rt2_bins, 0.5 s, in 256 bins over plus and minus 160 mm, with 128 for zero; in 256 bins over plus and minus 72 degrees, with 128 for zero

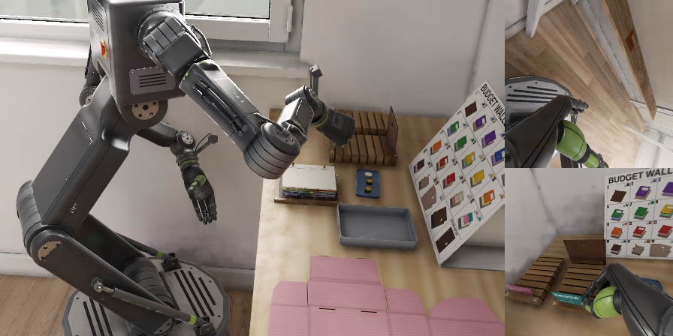R 499 -190 861, 31 60 -74, 83 -55 -9, 0, tips 15 39 124, 17 50 125, 7 44 70, -10 40 62, -21 40 56. L 175 -24 607, -40 -91 -8, -52 16 84, 96, tips 15 12 123, 21 -106 124, 4 -106 125, -13 -107 122, -28 -104 102. Base. Camera -338 -1427 1616, 37 78 -51, 91 -41 3

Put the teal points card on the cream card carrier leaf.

0 116 108 172 138 153 126 255 128 128 128 128 129 128 128 128 124 128 129 125 127 128 125 128 128 128 128 128 128 0 128 128 128 128 128 128 128 128 128 128 128 128 128 128 128 128 128 128
